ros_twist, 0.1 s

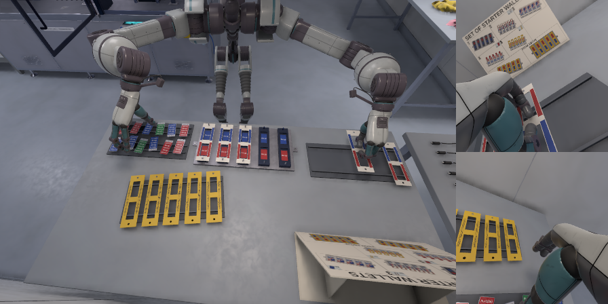R 851 -347 161, 0 0 -100, 87 -50 0, 119, tips 21 -14 152, 30 130 154, 6 130 155. L 869 503 71, 6 0 -100, -99 8 -6, 3, tips 24 -40 133, 27 -72 135, 9 -54 87. Base. Camera 1346 14 761, -57 -3 -82, -2 100 -3

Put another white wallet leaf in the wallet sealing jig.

right_twist: {linear: {x: 0.000, y: 0.000, z: 0.000}, angular: {x: 0.00, y: 0.00, z: 0.00}}
right_gripper: {position: 0.119}
right_thumb: {thumb_x: 0.000, thumb_y: 0.000, thumb_z: 0.000}
right_index: {index_x: 0.000, index_y: 0.000, index_z: 0.000}
right_middle: {middle_x: 0.000, middle_y: 0.000, middle_z: 0.000}
left_twist: {linear: {x: -0.049, y: -0.261, z: -0.003}, angular: {x: 0.05, y: 0.09, z: 0.02}}
left_gripper: {position: 0.001}
left_thumb: {thumb_x: 0.000, thumb_y: 0.000, thumb_z: 0.000}
left_index: {index_x: 0.000, index_y: 0.000, index_z: 0.000}
left_middle: {middle_x: 0.000, middle_y: 0.000, middle_z: 0.000}
cmd_vel: {linear: {x: 0.000, y: 0.000}, angular: {z: 0.00}}
